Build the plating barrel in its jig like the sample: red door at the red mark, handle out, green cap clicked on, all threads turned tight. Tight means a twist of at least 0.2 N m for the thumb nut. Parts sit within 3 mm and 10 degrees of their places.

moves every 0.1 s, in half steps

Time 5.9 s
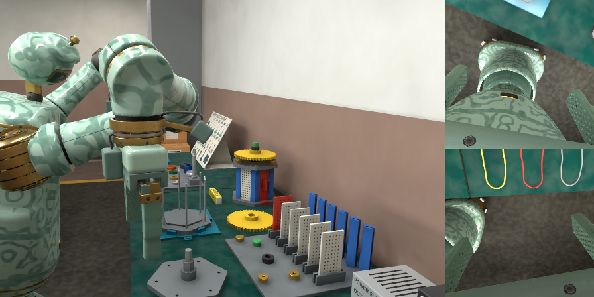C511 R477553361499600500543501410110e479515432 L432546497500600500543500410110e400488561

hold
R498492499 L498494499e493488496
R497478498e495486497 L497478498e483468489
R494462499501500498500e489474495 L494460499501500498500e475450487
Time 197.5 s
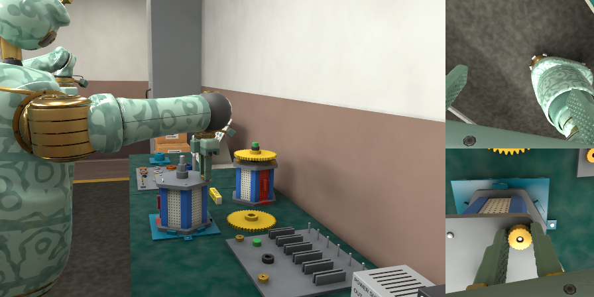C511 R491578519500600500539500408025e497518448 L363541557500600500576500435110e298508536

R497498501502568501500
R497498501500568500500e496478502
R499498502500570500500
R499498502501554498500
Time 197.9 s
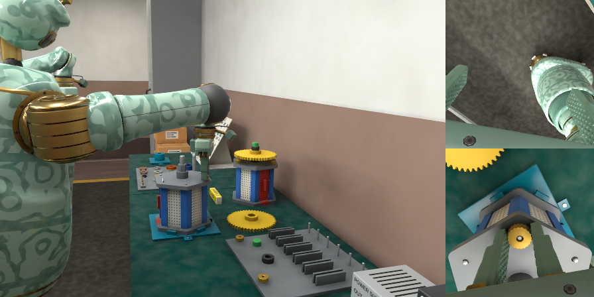C511 R491578519500600500489500401025e496514448 L363541557500600500576500435110e298508536

R499498502503526499500
R499498502502506501500
hold
hold
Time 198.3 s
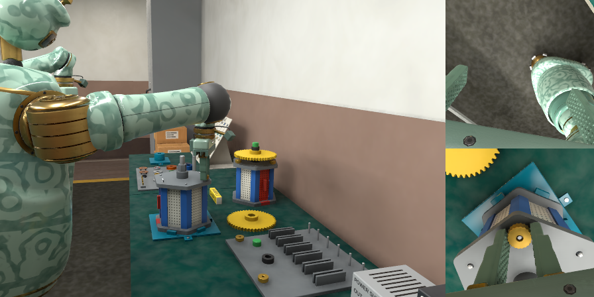C511 R490578519500600500483500401025e496513448 L363541557500600500576500435110e298508536

R499498502500516500500
R499498502500528500500
R501498503500520500500
hold
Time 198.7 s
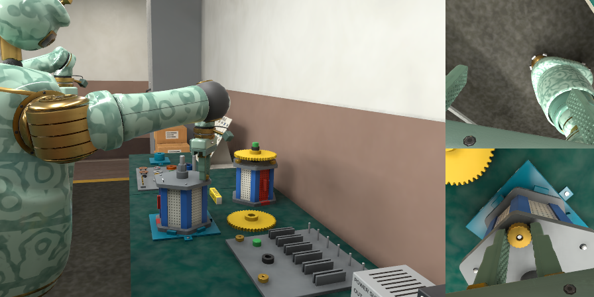C511 R490578519500600500470500405025e495512449 L363541557500600500576500435110e298508536

R502498501503502499500
hold
hold
R500498500500518500500
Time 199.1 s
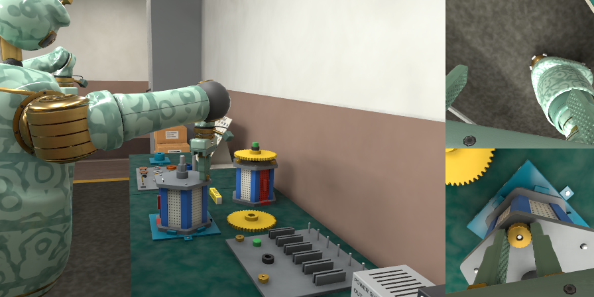C511 R490578519500600500468500405025e496512448 L363541557500600500576500435110e298508536

R497500501501532498500
R497500501501524498500
hold
hold
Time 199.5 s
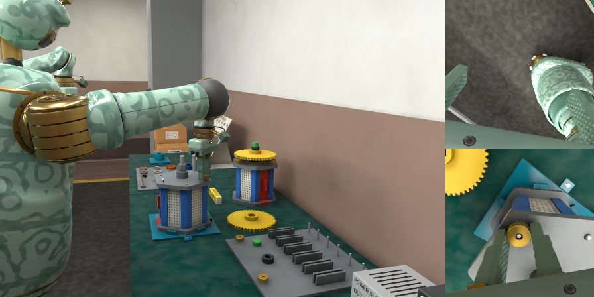C511 R490578519501600501455501411025e495511449 L363542557500600500576500435110e298508536

R500498500500518500500
R500498500500532500500
R500498500500522500500
R500500500500508500500
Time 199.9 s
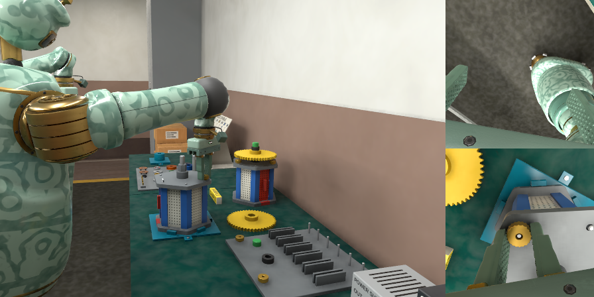C511 R490578519501600500442500419025e495510449 L363541557500600500576500435110e298508536

hold
hold
R500498500500502500500
R500498500500504500500
hold
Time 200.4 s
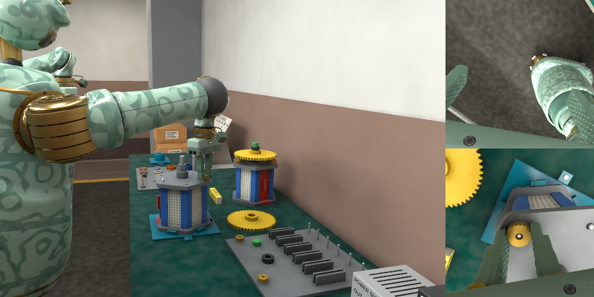C511 R490578519500600500441500420025e495510449 L363542557500600500576500435110e298508536

hold
R500498500502502501500
R500498500502504501500
hold
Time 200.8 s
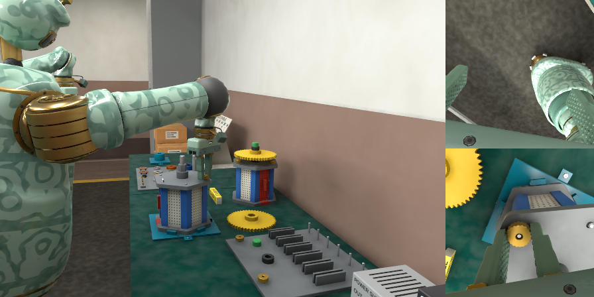C511 R490578519500600500439500421025e495510449 L363541557500600500576500435110e298508536

hold
R498498499501504498500
R498498499501506498500
hold
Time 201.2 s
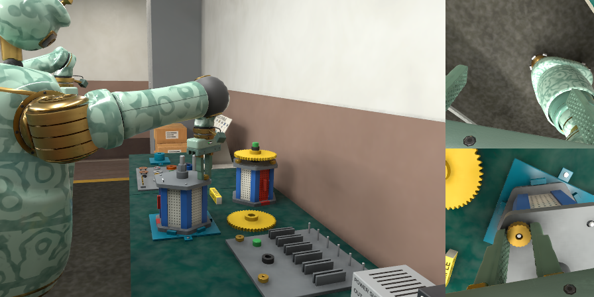C511 R490578519500600501437501422025e495509449 L363542557500600500576500435110e298508536

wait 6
R498498499500502500500
R498498499500504500500
hold
hold
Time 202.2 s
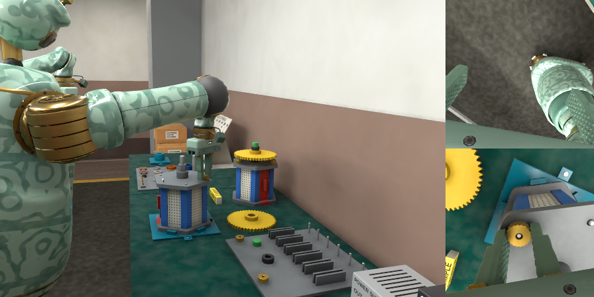C511 R490578520501600501436501423025e495509449 L363542557500600500576500435110e298508536

R498498499500502500500
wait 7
R498498499500502500500
hold
hold
R498498499500502500500
hold
hold
R498498499500502500500
hold
hold
R498498499500502500500
hold
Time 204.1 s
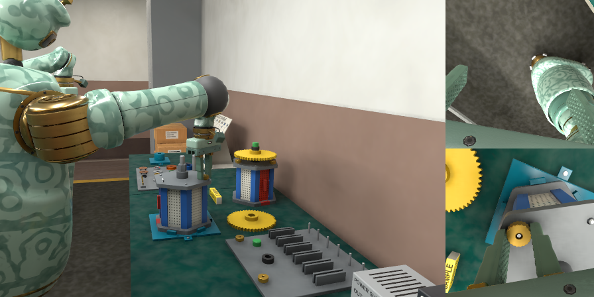C511 R490577520501600500435501424025e495509449 L363542557500600500576500435110e298508536

hold
R498500499
R498502499
hold
R498504499
hold
hold
hold
R498506499
R498508499
hold
R498510499
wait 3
R498504499
R498500499501502503510
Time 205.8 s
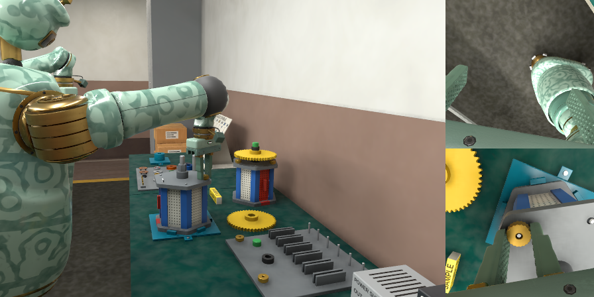C511 R490578520501600500435501424025e495509449 L363542557500600500576500435110e298508536

hold
R498498499500500500500
hold
R498498499500494500500
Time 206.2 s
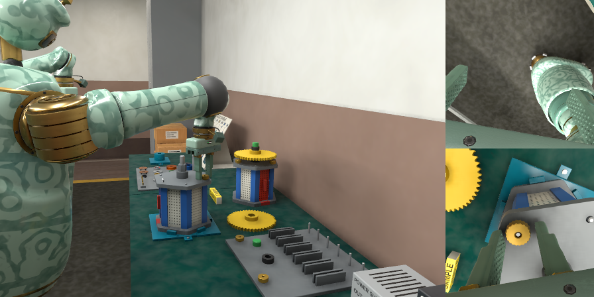C511 R490577520500600501434501425035e495509449 L363541557500600500576500435110e298508536

R501500498500460500500
R502500497500422500500
R501500498500406500500
R503498499500404500500
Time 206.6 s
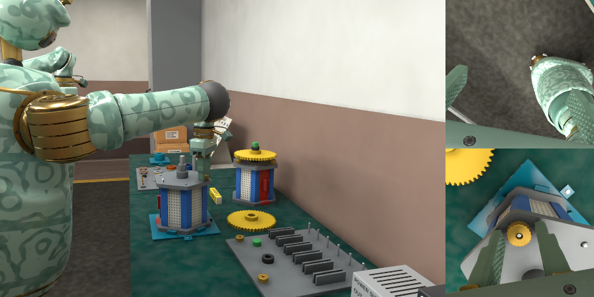C511 R490577519500600501477501403035e496513448 L363541557500600500576500435110e298508536

R501500498500404500500
R499500497500406500500
R500500500499422497500
R500500500500444500466
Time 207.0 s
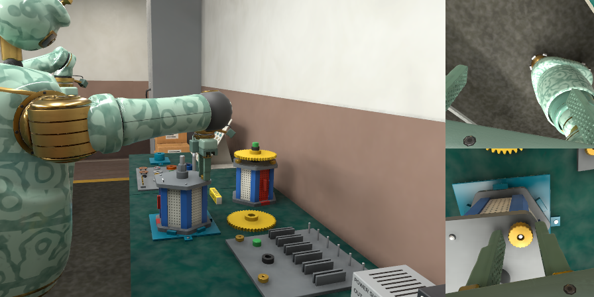C511 R490578519500600501544501410035e497518448 L363541557500600500576500435110e298508536

R498498499500470500500
R497498501500490500500
R497498501
hold
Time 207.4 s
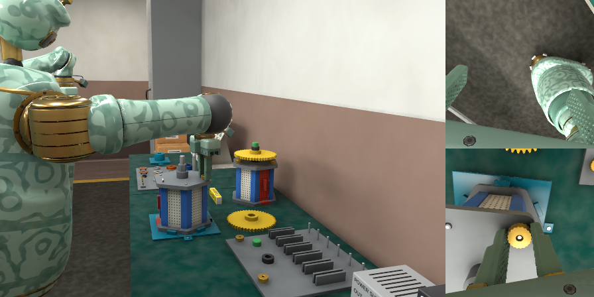C511 R491578519501600501556500417025e497518447 L363541557500600500576500435110e298508536

hold
R497500501
R497504501
hold
R497506501500504500500
R497506501500520500500
R497506501500534500500
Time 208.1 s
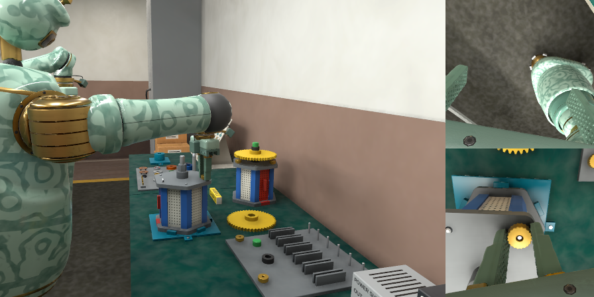C511 R491578519501600500548500412025e497518448 L363541557500600500576500435110e298508536

R497506501501526503500
R497504501501512503500
hold
hold
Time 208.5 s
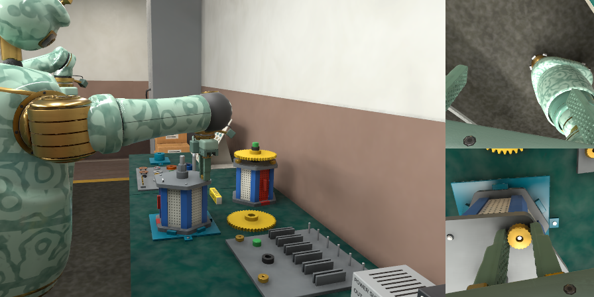C511 R490578519500600501540500409025e497518448 L363541557500600500576500435110e298508536

R497504501500524500500
R497504501500544500500
R497504501500534500500
hold
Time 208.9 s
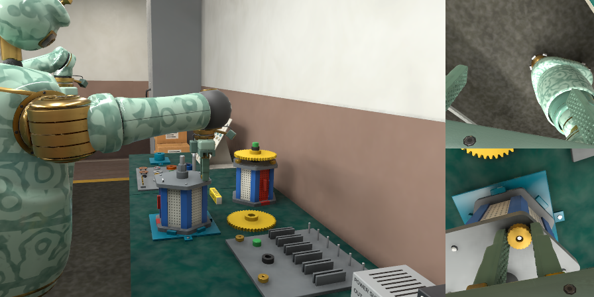C511 R490578519501600500522500402025e497516448 L363541557500600500576500435110e298508536

hold
R500502500502530501500
R500502500502552501500e497482501
R498502499500538500500
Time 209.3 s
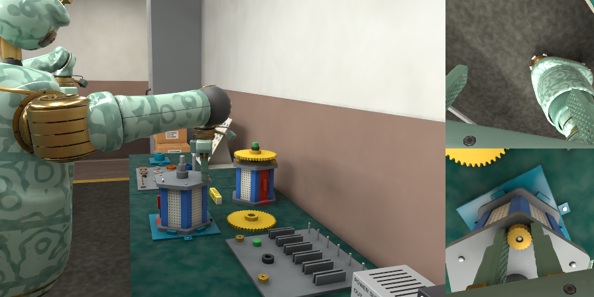C511 R490578519500600501499501400025e496515448 L363541557500600500576500435110e298508536

R498500499500514500500
R500500500500504500500
hold
R500500500500504500500
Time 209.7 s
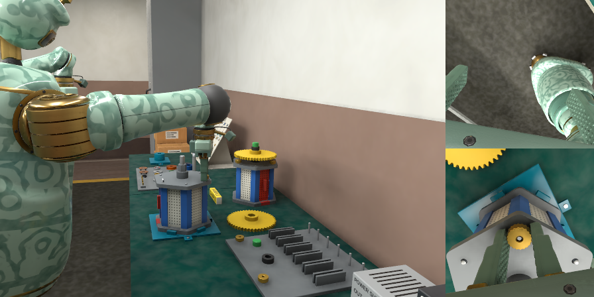C511 R490578519500600501496501400025e496514448 L363541557500600500576500435110e298508536

R500500500500528500500
R498500499500552500500
R498500499500562500500
R500500500500560500500
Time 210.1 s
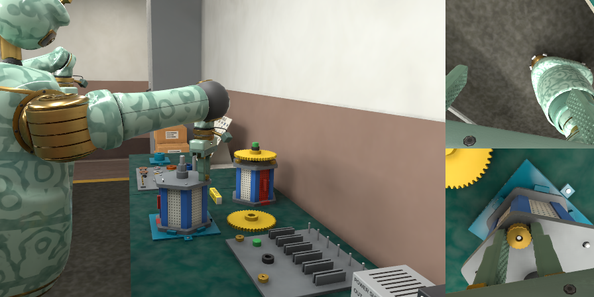C511 R490578519500600500460500408026e495512449 L363542557500600500576500435110e298508536

R501500498500538500500
R499500497500514500500
hold
hold
